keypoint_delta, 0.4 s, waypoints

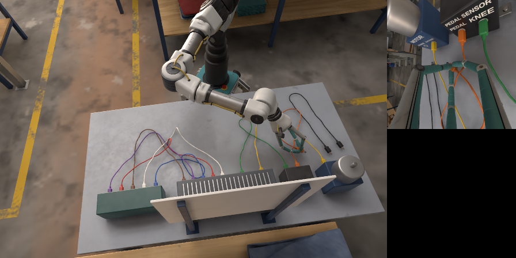R 395 990 441, 60 70 -38, -59 71 38, 7, tips 0 -5 197, 10 2 199, -13 6 199. Base. Camera 1039, -5 87 49, 100 6 0

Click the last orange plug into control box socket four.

R467447499490503493499494490t500508497i482494493m518490493 B500500500
